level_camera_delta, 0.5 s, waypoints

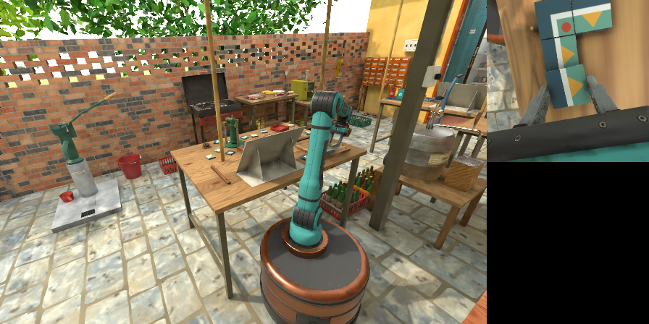R 612 630 1467, -26 95 -18, -58 0 82, 57. Base. Camera 697, -2 45 89, 100 5 0

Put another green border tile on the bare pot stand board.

R512504500501509499491 B500500500
